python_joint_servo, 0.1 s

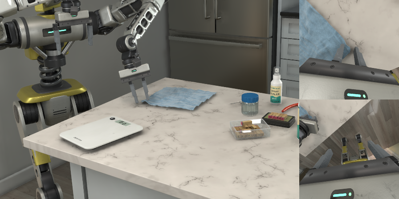R joints 116 18 -81 100 -62 101 -93, 341 -14 1148, 0 0 -100, 0 -100 0, 110. L joints -59 147 45 112 85 -55 50, 470 178 938, 32 7 -95, -40 -89 -21, 30. Torso joints 409. Camera 2022 -611 1523, -84 44 -32, 48 87 -5
right.servo_j([2.025, 0.307, -1.418, 1.744, -1.085, 1.764, -1.622])
right.gripper.move(0.110)
left.servo_j([-1.023, 2.560, 0.786, 1.955, 1.481, -0.964, 0.869])
left.gripper.move(0.030)
torso.move(0.409)

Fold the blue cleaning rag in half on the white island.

left.servo_j([-0.995, 2.552, 0.796, 1.958, 1.522, -0.989, 0.875])
